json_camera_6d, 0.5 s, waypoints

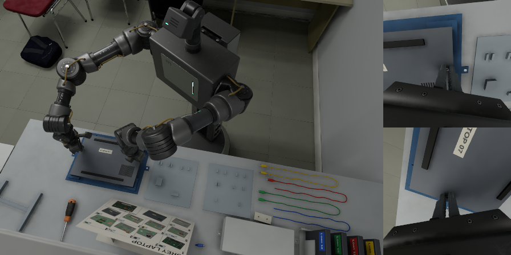R -570 109 1277, -1 43 90, 41 82 -39, 8. L -276 162 1252, 0 43 90, 88 43 -20, 8. Base. Camera 1239, 0 -44 -90
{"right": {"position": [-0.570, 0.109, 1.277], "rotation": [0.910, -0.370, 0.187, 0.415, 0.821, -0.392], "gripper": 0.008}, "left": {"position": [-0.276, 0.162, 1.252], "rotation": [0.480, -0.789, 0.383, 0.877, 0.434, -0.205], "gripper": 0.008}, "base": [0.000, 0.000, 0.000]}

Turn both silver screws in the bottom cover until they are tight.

{"right": {"position": [-0.570, 0.108, 1.277], "rotation": [0.831, -0.499, 0.245, 0.556, 0.747, -0.364], "gripper": 0.023}, "left": {"position": [-0.276, 0.162, 1.253], "rotation": [0.332, -0.849, 0.411, 0.943, 0.301, -0.140], "gripper": 0.023}, "base": [0.000, 0.000, 0.000]}
